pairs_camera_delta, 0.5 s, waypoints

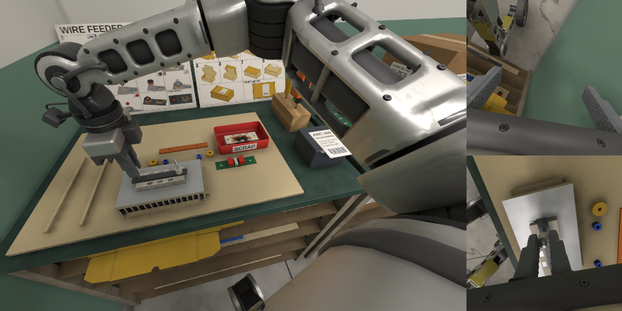R -225 29 393, 0 71 70, -23 -69 69, 15. L -313 319 -91, 0 71 70, -86 36 -36, 110. Base. Head -30 45. Camera 408, 0 -71 -70

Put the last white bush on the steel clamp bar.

R: position x=+0 y=+17 z=+17 grip=-15
